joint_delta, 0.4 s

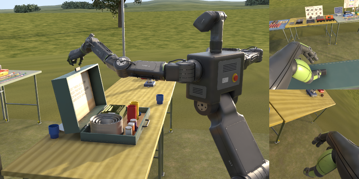R joints 108 85 -106 114 60 -73 63, 455 -449 243, 0 0 -100, 87 -49 0, 71, tips 15 4 124, 24 89 126, 6 89 125, -10 40 66, -21 40 59. L joints 90 35 -49 41 40 -62 60, 753 438 413, 51 -25 -82, -61 -78 -15, 25, tips 15 -27 124, 24 -67 125, 6 -67 125, -10 -40 66, -22 -39 60. Torso joints 444. Base. Camera -841 1221 668, 76 -60 -24, -62 -78 -2

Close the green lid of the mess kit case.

R499500499500499501501501t500500500i500500500m500500500r500500499l500500499 L466528478554512510538490t500495500i500505500m500505500r500500500l500500500 B500500500
